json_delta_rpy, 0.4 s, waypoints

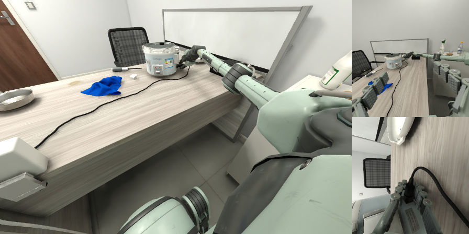R 855 -595 36, 82 -16 -55, -53 16 -83, 22. L 516 124 316, 22 -97 -7, -96 -23 16, 116. Camera 137 -48 330, 61 -42 -67, -57 -82 0

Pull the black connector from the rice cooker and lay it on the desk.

{"right": {"position": {"x": 1.3, "y": -4.4, "z": 0.4}, "rotation": {"roll": -1.1, "pitch": 0.5, "yaw": 5.4}, "grip": 0.00}, "left": {"position": {"x": 0.0, "y": -0.1, "z": 0.0}}}
